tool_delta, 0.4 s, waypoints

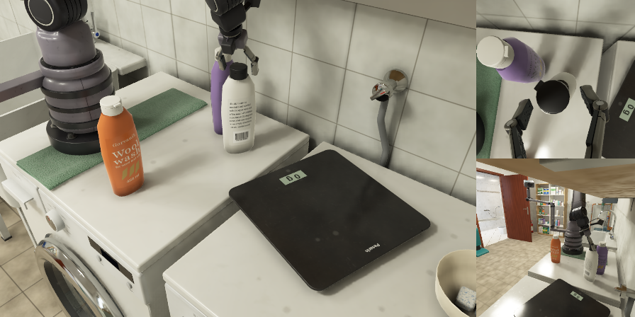R -1 393 846, 12 90 41, 95 1 -32, 62. Camera 1469, 0 61 80, 100 1 0

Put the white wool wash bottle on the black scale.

R500500506500500500500
